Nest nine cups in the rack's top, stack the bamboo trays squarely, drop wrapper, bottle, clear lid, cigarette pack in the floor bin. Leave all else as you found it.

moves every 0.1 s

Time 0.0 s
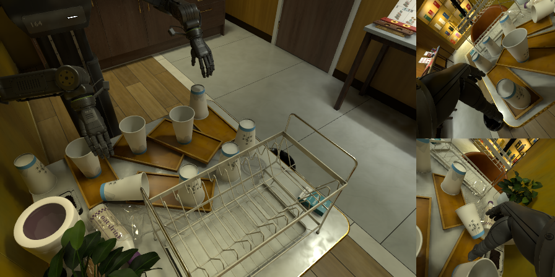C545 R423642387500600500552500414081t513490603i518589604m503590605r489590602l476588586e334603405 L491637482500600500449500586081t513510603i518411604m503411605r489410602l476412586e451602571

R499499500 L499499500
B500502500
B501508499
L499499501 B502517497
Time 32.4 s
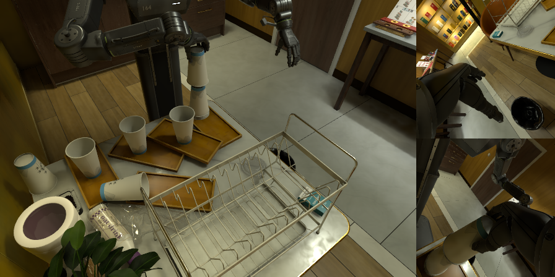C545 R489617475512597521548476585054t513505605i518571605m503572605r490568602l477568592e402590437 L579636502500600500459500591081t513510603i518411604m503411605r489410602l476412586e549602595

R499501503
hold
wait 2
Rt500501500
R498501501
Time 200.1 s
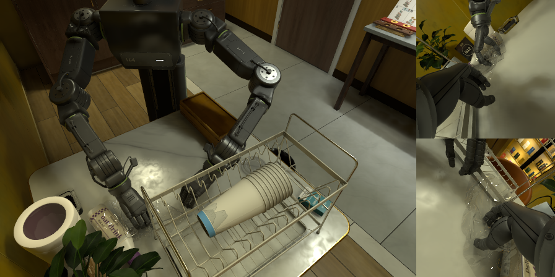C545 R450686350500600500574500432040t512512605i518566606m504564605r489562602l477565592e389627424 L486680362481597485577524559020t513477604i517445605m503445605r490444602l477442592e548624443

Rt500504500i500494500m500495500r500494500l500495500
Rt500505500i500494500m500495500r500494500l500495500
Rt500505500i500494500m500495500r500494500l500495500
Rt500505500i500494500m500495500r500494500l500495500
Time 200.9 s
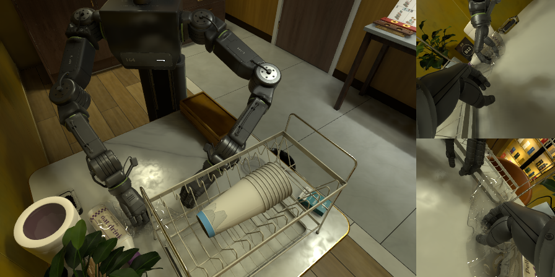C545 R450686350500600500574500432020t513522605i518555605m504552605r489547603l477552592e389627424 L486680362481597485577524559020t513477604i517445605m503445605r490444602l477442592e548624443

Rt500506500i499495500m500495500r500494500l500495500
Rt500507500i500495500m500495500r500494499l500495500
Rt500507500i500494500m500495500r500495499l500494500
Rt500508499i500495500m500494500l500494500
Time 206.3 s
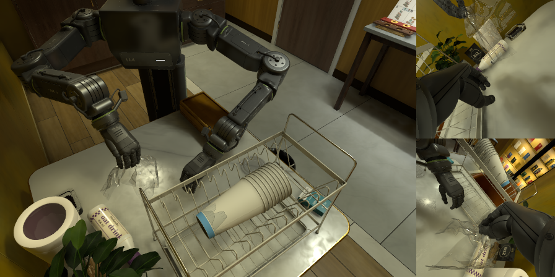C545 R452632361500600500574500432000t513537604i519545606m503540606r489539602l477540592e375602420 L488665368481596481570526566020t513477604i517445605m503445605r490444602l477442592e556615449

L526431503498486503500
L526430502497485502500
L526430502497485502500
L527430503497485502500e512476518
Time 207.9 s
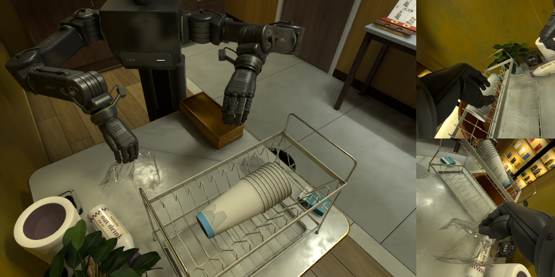C545 R449632367500600500574500432000t513537604i519545606m503540606r489539602l477540592e368601421 L513602369488593465531537587020t513477604i517445605m503445605r490444602l477442592e565596463

R461495548500502500500
R451496546501504500500
R442498537501505500500
R436500529501506500500
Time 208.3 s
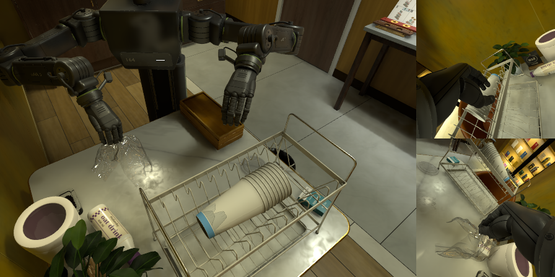C545 R434630381500600499571499429000t513537604i519545606m503540606r489539602l477539592e350601429 L513602369488593465531537587020t513477604i517445605m503445605r490444602l477442592e565596463

R432502521501507500500
R431502516501508501500
R433502512501508501500e456499543
R437502511501508501500e463497542 L499499501e499498499
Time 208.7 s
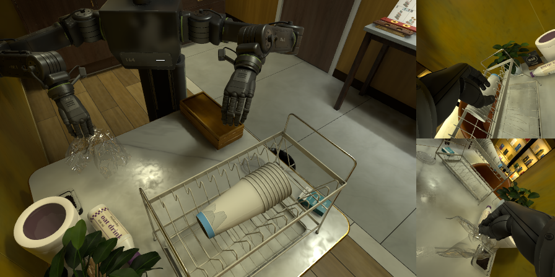C545 R411631387500600499564499423000t513537604i519545606m503540606r489539602l477539592e333602443 L513602369488593465532537587020t513477604i517445605m503445605r490444602l477442592e565597463

R449502509501507500500
R462501507
R478501504500503500500
hold
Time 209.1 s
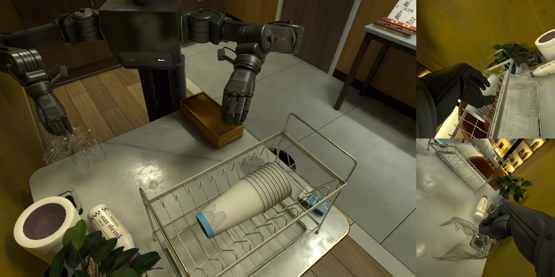C545 R397632390501600500559500420000t513537604i519545606m503540606r489539602l477539592e324602454 L513602369488593465532537587020t513477604i517445605m503445605r490444602l477442592e565596463

hold
hold
hold
hold
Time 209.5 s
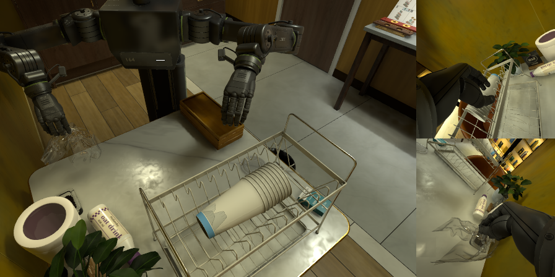C545 R396632390500600500559500419000t513537604i519545606m503540606r489539602l477539592e324602454 L513602369488593465531537587020t513477604i517445605m503445605r490444602l477442592e565596463

hold
hold
R501500501
hold
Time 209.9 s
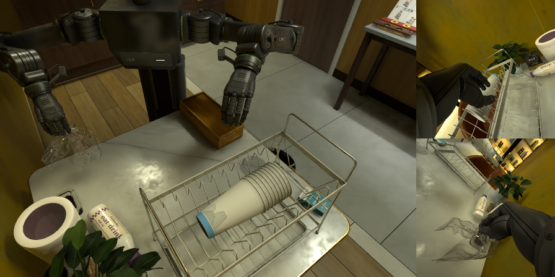C545 R396632390500600500559500419000t513537604i519545606m503540606r489539602l477539592e324602454 L513602369488593465531537587020t513477604i517445605m503445605r490444602l477442592e565596463

hold
hold
hold
hold
hold
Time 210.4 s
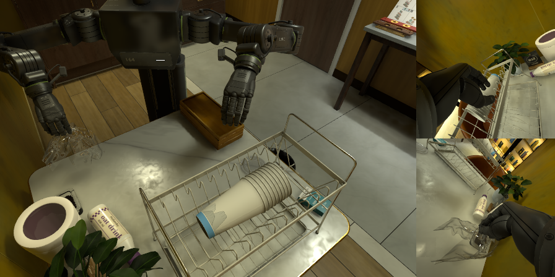C545 R396632390500600500559500419000t513537604i519545606m503540606r489539602l477539592e324602454 L513602369488593465531537587020t513477604i517445605m503445605r490444602l477442592e565596463

L489499497500501500500t500503500i500497500m500497500r500497500l499497500
L476499491500502500500t500508500i500491500m500491500r500492500l499492500
L458499483501504500500t500513500i500486500m500486500r500488500l500488500
L444499478501505499500t500516500i500484500m500484500r500484500l501487500
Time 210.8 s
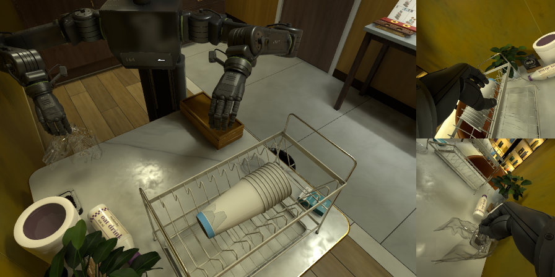C545 R396632390500600500559500419000t513537604i519545606m503540606r489539602l477539592e324602454 L504602365487593466534536587041t513487605i517433605m503433605r489433602l477432592e562596457

L434499474502506499500t500518500i500483500m500483500r500483500l500487498e466494449
L429499473502506499500t500518499i500486500m500483500r500483500l500487496
L428498472501506499500t500513499i500488499m500487500l499489495
L428498472501506500500r500493499
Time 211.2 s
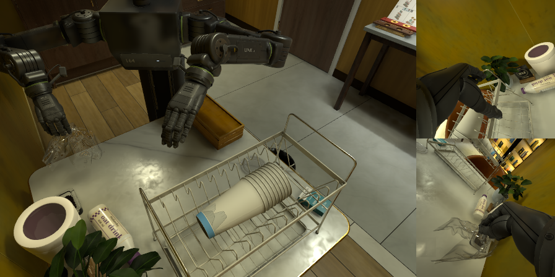C545 R396632390500600500559500419000t513537604i519545606m503540606r489539602l477539592e324603454 L480602355486594470541534585081t513507604i517415605m503414605r489414603l477416588e550594439

L428499472501507500500l500497498
L428499472501507499500t500501500
L428500472501507499500
L429502472501507499500e435493470
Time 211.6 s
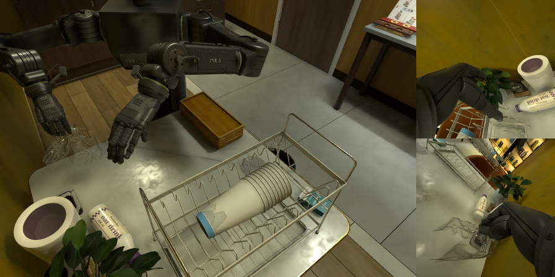C545 R396632390500600500559500419000t513537604i519545606m503540606r489539602l477539592e324603454 L455602345484595473548531582081t512509604i517413605m503412605r489412602l477416588e530592425

L432512473501507499500
L437524475501508499500
L449543480501508499500
L463557486501508499500
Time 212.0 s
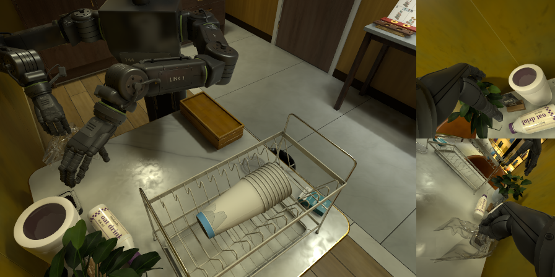C545 R396632390500600500559500419000t513537604i519545606m503540606r489539602l477539592e324602454 L434612337484596477556528578081t512509604i517413605m503412605r489412602l477416588e508593417

L480568492501507499500
L492574496501507499500e489537500
L499576499501507500500e495538502
R501499501 L501577501501506499500e493538503
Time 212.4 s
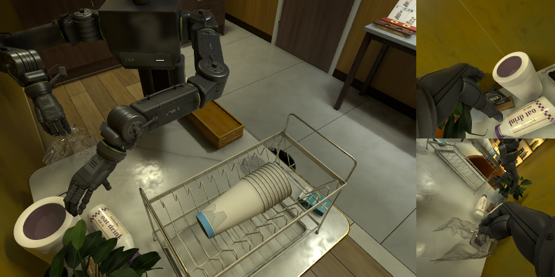C545 R396632390500600500559500419000t513537604i519545606m503540606r489539602l477539592e324602454 L431637335483597481563526573081t512509604i517413605m503412605r489412602l477416588e502605416

L501575501501506499500e489537504
L501571501501505499500
L501559501
L502545502500502500500
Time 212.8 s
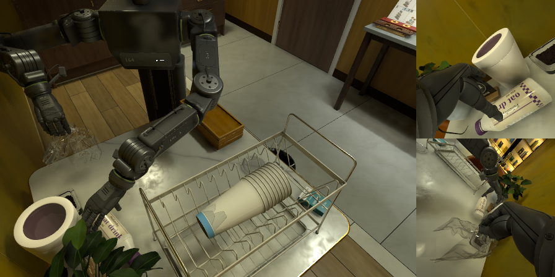C545 R396632390500600500559500419000t513537604i519545606m503540606r489539602l477539592e324602454 L431660335483597483567524570081t512509604i517413605m503412605r489412602l477416588e499617418

L501526502
L501512502
hold
hold
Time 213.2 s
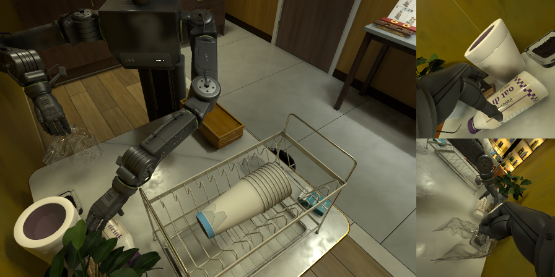C545 R396632390500600500559500419000t513537604i519545606m503540606r489539602l477539592e324602454 L431665335483597483568524569081t512509604i517413605m503412605r489412602l477416588e497620419

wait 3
L502499502
L503498503
hold
hold
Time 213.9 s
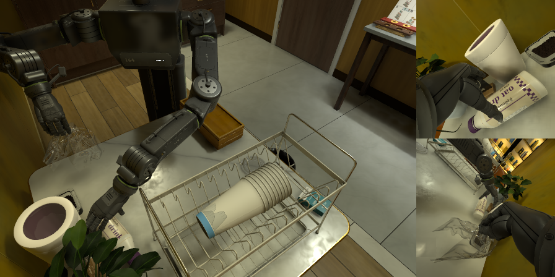C545 R396632390500600500559500419000t513537604i519545606m503540606r489539602l477539592e324602454 L431665335483597483568525569081t512509604i517413605m503412605r489412602l477416588e498620419

L501499502
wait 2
L501507502
L501514502
L501521502
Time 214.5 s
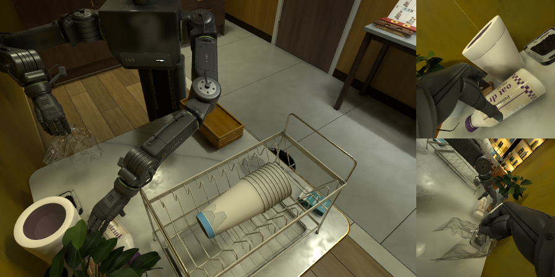C545 R396632390500600500559500419000t513537604i519545606m503540606r489539602l477539592e324602454 L431668335483597483568524569081t512509604i517413605m503412605r489412602l477416588e497622419

L500522502
L501524502
L501523502500499499500
L501522502
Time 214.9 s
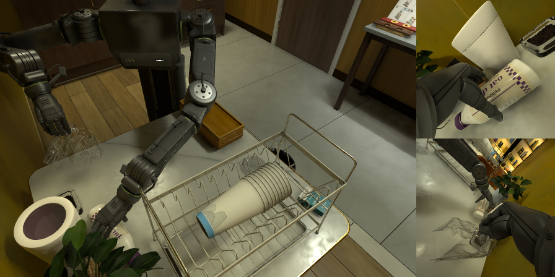C545 R396632390500600500559500419000t513537604i519545606m503540606r489539602l477539592e324602454 L431677335483597483568524570081t512509604i517413605m503412605r489412602l477416588e494625420

L501520502
L501513502
L501507502
hold
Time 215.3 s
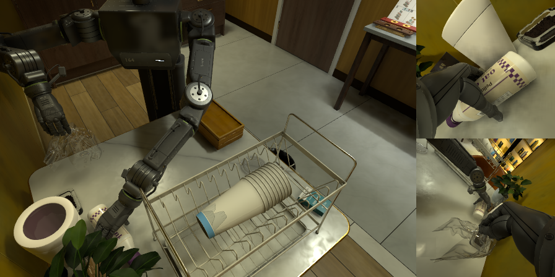C545 R396632390500600500559500419000t513537604i519545606m503540606r489539602l477539592e324602454 L431681335484597483567524570081t512509604i517413605m503412605r489412602l477416588e491628421

hold
hold
Lt500497501i500505501m500503500r500504500l499503502
Lt500492501i500511501m500508500r500509500l499508504
Lt500488500i500513500m500512500r500513500l500511503
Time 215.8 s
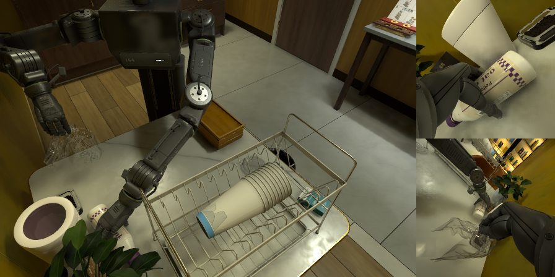C545 R396632390500600500559500419000t513537604i519545606m503540606r489539602l477539592e324602454 L431682335484597483567524570071t513503605i517421606m503418605r489419602l477422591e491628421

Lt500489500i500511500m500512500r500513500l500509502
Lt500491500i500504500m500511500r500506500l500504500
Lt500501500i500504500m500505500r500505500l500502500
Lt500499500i500501500m500499500r500505500l500501500
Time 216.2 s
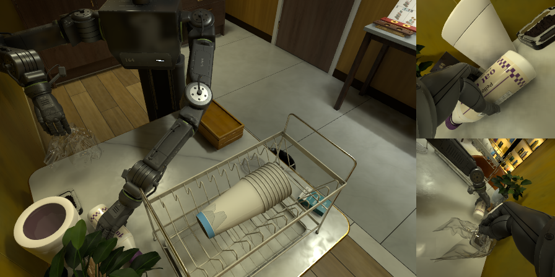C545 R396632390500600500559500419000t513537604i519545606m503540606r489539602l477539592e324602454 L431681335484597483567524570057t513498605i517429605m503428605r489429602l477429592e491628421

Lt500491500i500503500m500500499l500501500
Lt500483499i500506499m500503499r500502500l500501500
Lt500479499i500509500m500504500r500503500l500502500
L502497502t500481499m500504500
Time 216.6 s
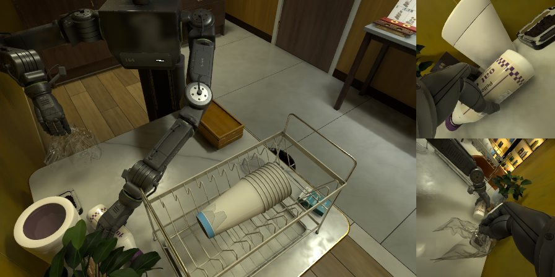C545 R396632390500600500559500419000t513537604i519545606m503540606r489539602l477539592e324602454 L431681335484597483567524570053t514494605i517429605m503429605r489429602l477430591e491628421

L507489504t500480498i500511499m500506499
L513479509t499481498i500512499m500506499r501504500l500502500
L516468523499502501500e555489500
L517462540498505502500i500510499m500504500l500502500e568487504
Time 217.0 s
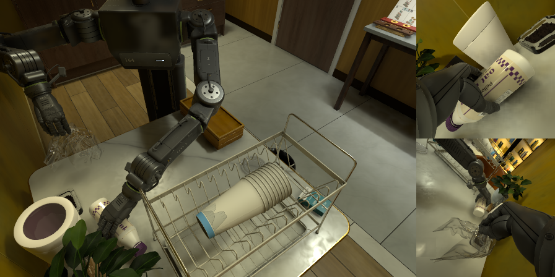C545 R396632390500600500559500419000t513537604i519545606m503540606r489539602l477539592e324602454 L435674339483597482568525569052t514495605i517430605m503430605r490430602l477431591e500626421

L517459555498507503500
L517459563498507503500
L517458565499508503500
L517458565499508503500
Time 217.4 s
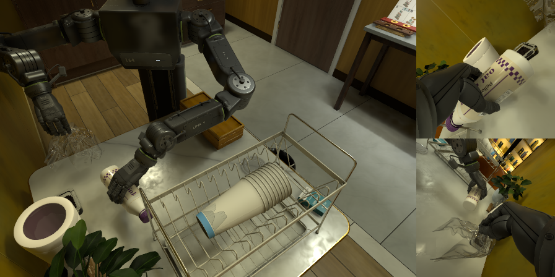C545 R396632390500600500559500419000t513537604i519545606m503540606r489539602l477539592e324602454 L440660359479596480572529563052t514495605i517430605m503430605r490430602l477431591e524622426

L517459565499508503500
L517459565498508503500
L517459565499508503500e542483526
L516459565499509503500t498480498l501502500e538482526
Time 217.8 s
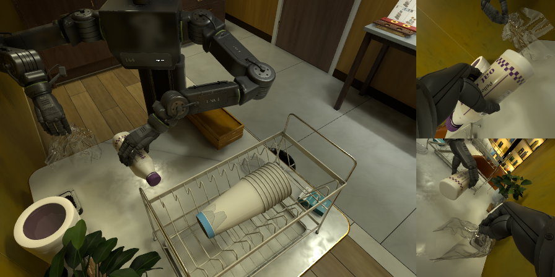C545 R396632390500600500559500419000t513537604i519545606m503540606r489539602l477539592e324602454 L446646381474594480576533555052t514495605i517430605m503430605r490430602l477431591e541618434

L516460563499508503500e536480527
L515463560499508503500
L512469549499507503500
L509477537
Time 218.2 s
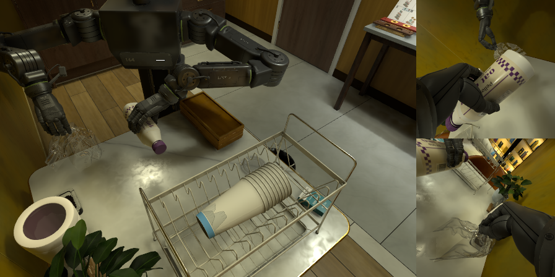C545 R396632390500600500559500419000t513537604i519545606m503540606r489539602l477539592e324602454 L451634399469593480580537548052t514495605i517430605m503430605r490430602l477431591e552612443

L505486521500503501500
hold
L501498504
L500499502
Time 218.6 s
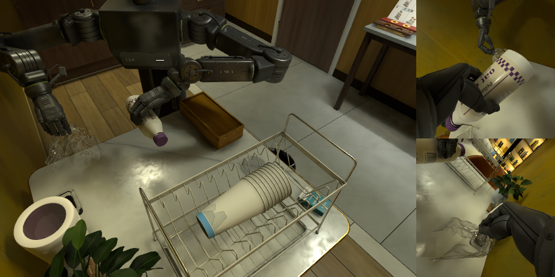C545 R396632390500600500559500419000t513537604i519545606m503540606r489539602l477539592e324602454 L452632403468593481580537547052t514495605i517430605m503430605r490430602l477431591e554610446

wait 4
L500500500
hold
Lt497480498
hold
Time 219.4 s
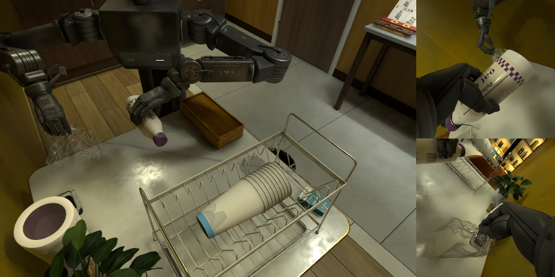C545 R396632390500600500559500419000t513537604i519545606m503540606r489539602l477539592e324602454 L451632403468593481580537547052t513495605i517430605m503430605r490430602l477431591e554610446

hold
hold
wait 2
B499504506
B496512519
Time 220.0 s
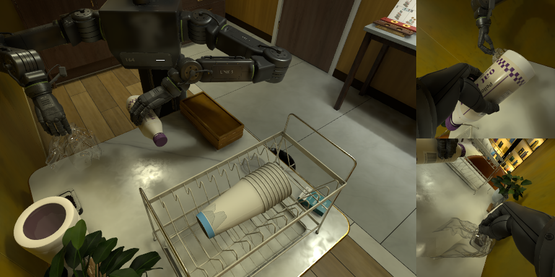C545 R397632389501600500559500419000t513537604i519545606m503540606r489539602l477539592e325602454 L452632403468593481580537547052t513495605i517430605m503430605r490430602l477431591e555610447

B493522536
B490531550
B488538561
R502499502500500501500 B486542567
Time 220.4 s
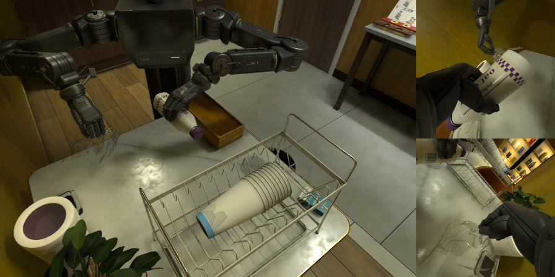C545 R427632388500600500570500428000t513537604i519545606m503540606r489539602l477539592e347602442 L480632409471593477573537558052t513495605i517430605m503430605r490430602l477431591e576610467

B486542570
B486540568
B488537561
Lt499480498m501504499r500504500l499503501 B490531550
